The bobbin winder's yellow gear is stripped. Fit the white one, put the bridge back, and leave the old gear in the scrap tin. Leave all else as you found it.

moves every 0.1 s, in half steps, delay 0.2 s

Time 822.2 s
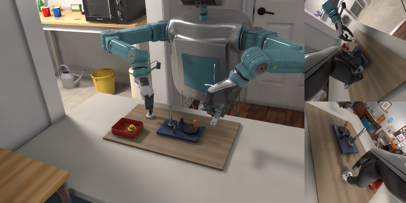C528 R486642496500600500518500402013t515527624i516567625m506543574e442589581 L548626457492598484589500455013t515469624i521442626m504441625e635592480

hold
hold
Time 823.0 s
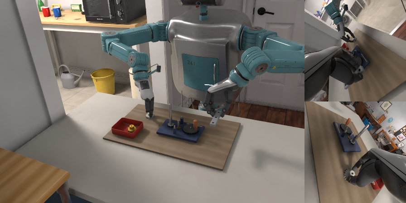C528 R486645496500600500518500402008t515530624i516563626m506543574e442591581 L548626457492598484589500455013t515469624i521442626m504441625e635592480

Rt500501500i500497499
Rt501507498i502492497m500500498
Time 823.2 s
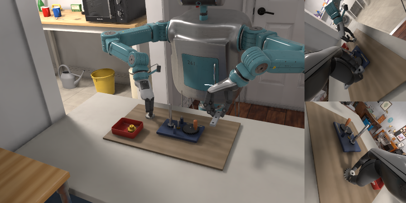C528 R486644496500600500518500402006t515531624i515561626m506543574e442591581 L548626457492598484589500455013t515469624i521442626m504441625e635592480

Rt501514496i502487495m500500497
Rt501516495i502486495m500500497
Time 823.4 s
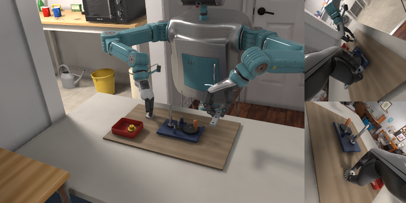C528 R487644496500600500518500402006t515531625i515560626m506543574e442591581 L548626457492598484589500455013t515469624i521442626m504441625e635592480

Rt502516495i502486495m500500497
Rm500500497
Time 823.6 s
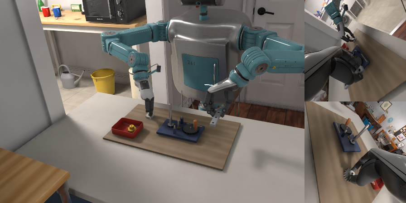C528 R486644496500600500518500402004t515532624i516559625m506544572e442591581 L548626457492598484589500455013t515469624i521442626m504441625e635592480

Rm500500497
Rm500500497
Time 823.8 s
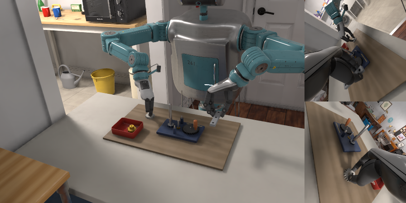C528 R486645496500600500518500402004t515532624i516559625m506544570e442591581 L548626457492598484589500455013t515469624i521442626m504441625e635592480

R500496500
R500482500m500500497
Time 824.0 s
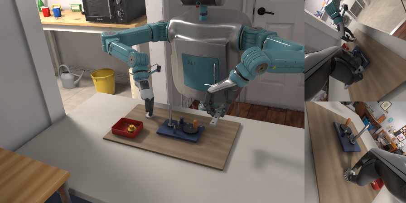C528 R486645496500600500518500402004t515532624i516559625m506544568e442591581 L548626457492598484589500455013t515469624i521442626m504441625e635592480

R502462499
R506438493m500500497
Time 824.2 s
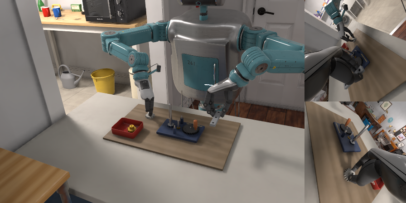C528 R486643496500600500518500402004t515532624i516559625m506544567e442591581 L548626457492598484589500455013t515469624i521442626m504441625e635592480

R513420487500502500500
R525412473 Lt500483495i499513495
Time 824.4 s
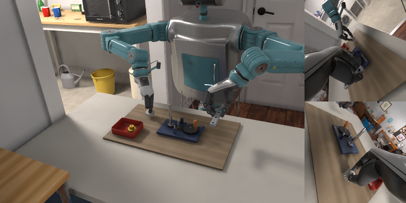C528 R487637495500600500518500402004t515532624i516559625m506544565e442588580 L548626457492598484589500455013t515469624i521442626m504441625e635592480

R536414461502502500500m500501498
R546422451502502500500
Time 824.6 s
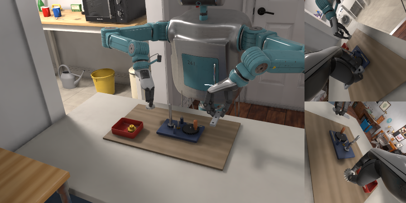C528 R489628493500600500517500401004t515532624i516559625m506544564e445583578 L548626457492598484589500455013t515469624i521442626m504441625e635592480

R551426446500502500500
R552430444498502500500 Lt502482494
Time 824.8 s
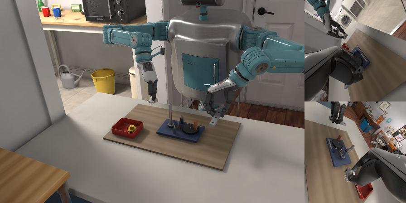C528 R494619488500600501516501401004t515532624i516559625m506545563e450578572 L548626457492598484589500455013t514469624i520442626m504441625e635592480

R552434442498504500500
R555440441
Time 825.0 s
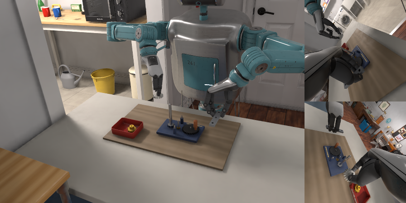C528 R499612482500600500515500401005t515532624i516559625m506545563e456575566 L548626457492598484589500455013t514469624i520442626m504441625e635592480

R557450439500504500500
R552486444
